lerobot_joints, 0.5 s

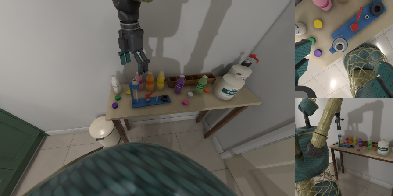R joints 149 -4 69 100 -29 -67 94, 447 292 287, -1 0 -100, -26 -97 1, 110. Torso joints 470. Base. Camera 118 38 536, 58 32 -75, 49 -87 0
{"j1.pos": 149.5, "j2.pos": -4.2, "j3.pos": 69.1, "j4.pos": 100.2, "j5.pos": -28.8, "j6.pos": -67.5, "j7.pos": 93.7, "grip.pos": 98, "t1.pos": 469.9, "forward.pos": 0.0, "left.pos": 0.0, "turn_left.pos": 0.0}

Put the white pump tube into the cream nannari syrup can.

{"j1.pos": 147.4, "j2.pos": -6.6, "j3.pos": 67.2, "j4.pos": 101.5, "j5.pos": -30.5, "j6.pos": -63.1, "j7.pos": 94.5, "grip.pos": 37, "t1.pos": 470.1, "forward.pos": -0.1, "left.pos": 0.0, "turn_left.pos": 0.0}
